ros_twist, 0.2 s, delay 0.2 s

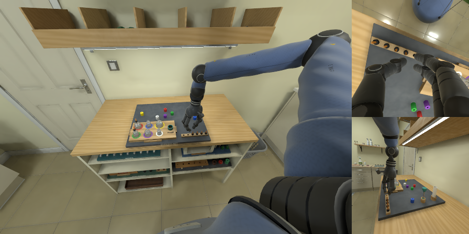R 616 -323 98, -7 9 -99, -5 99 9, 16, tips 0 -20 177, 15 19 178, -15 18 178. Base. Head -20 41. Camera 134 -37 675, 70 -26 -66, -34 -94 0

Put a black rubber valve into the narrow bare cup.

twist: {linear: {x: -0.001, y: -0.001, z: -0.003}, angular: {x: 0.00, y: 0.00, z: 0.00}}
gripper: {position: 0.016}
thumb: {thumb_x: 0.000, thumb_y: 0.000, thumb_z: 0.000}
index: {index_x: 0.000, index_y: 0.000, index_z: 0.000}
middle: {middle_x: 0.000, middle_y: 0.000, middle_z: 0.000}
cmd_vel: {linear: {x: 0.000, y: 0.000}, angular: {z: 0.00}}
head: {pan: 0.00, tilt: 0.00}
